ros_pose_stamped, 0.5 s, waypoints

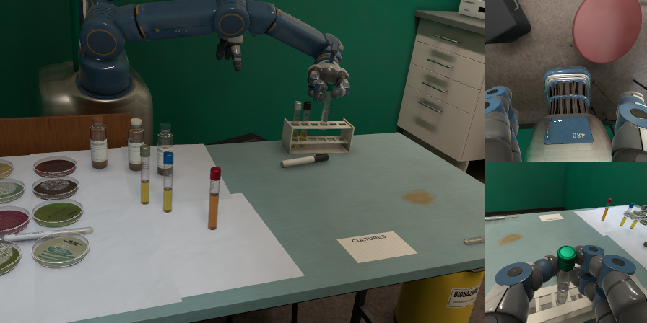R 547 -482 157, -41 -87 -29, -91 42 3, 10, tips 0 -18 115, 15 15 117, -16 15 117. L 448 -7 125, 0 0 -100, 0 -100 0, 115, tips 0 72 116, 15 -71 117, -15 -71 117. Camera -113 -1577 513, 34 84 -41, 94 -34 8
right_pose: {position: {x: 0.5472, y: -0.4820, z: 0.1575}, orientation: {x: 0.440, y: -0.671, z: 0.311, w: 0.509}}
right_gripper: {position: 0.0103}
right_thumb: {thumb_x: 0.0000, thumb_y: -0.0177, thumb_z: 0.1149}
right_index: {index_x: 0.0151, index_y: 0.0152, index_z: 0.1166}
right_middle: {middle_x: -0.0157, middle_y: 0.0151, middle_z: 0.1165}
left_pose: {position: {x: 0.4478, y: -0.0065, z: 0.1247}, orientation: {x: -1.000, y: 0.000, z: 0.000, w: 0.000}}
left_gripper: {position: 0.1146}
left_thumb: {thumb_x: 0.0000, thumb_y: 0.0720, thumb_z: 0.1156}
left_index: {index_x: 0.0152, index_y: -0.0707, index_z: 0.1173}
left_middle: {middle_x: -0.0152, middle_y: -0.0707, middle_z: 0.1173}

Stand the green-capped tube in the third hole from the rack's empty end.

right_pose: {position: {x: 0.5473, y: -0.4821, z: 0.1447}, orientation: {x: 0.440, y: -0.671, z: 0.311, w: 0.509}}
right_gripper: {position: 0.0000}
right_thumb: {thumb_x: 0.0000, thumb_y: -0.0012, thumb_z: 0.1034}
right_index: {index_x: 0.0143, index_y: 0.0022, index_z: 0.1094}
right_middle: {middle_x: -0.0139, middle_y: 0.0013, middle_z: 0.1078}
left_pose: {position: {x: 0.4477, y: -0.0065, z: 0.1248}, orientation: {x: -1.000, y: 0.000, z: 0.000, w: 0.000}}
